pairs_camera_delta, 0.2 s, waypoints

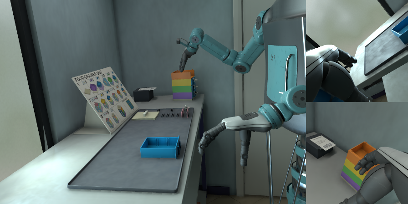R 165 -190 1440, -28 93 25, 7 -24 97, 75, tips 15 -3 124, 21 88 125, 4 86 125. L 182 137 646, -33 92 23, 94 33 6, 96, tips 15 12 123, 21 -106 124, 4 -106 125. Base. Camera 1184, -9 -97 -23

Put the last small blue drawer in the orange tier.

R: position x=-9 y=+25 z=-48 rotation rx=-0.3 ry=-6.8 rz=-3.7 grip=-20 thumb thumb_x=+0 thumb_y=+12 thumb_z=+0 index index_x=+0 index_y=-13 index_z=+0 middle middle_x=+0 middle_y=-12 middle_z=+0 | L: position x=+0 y=+0 z=+0 | base forward=+0 left=+0 turn_left=+0.0
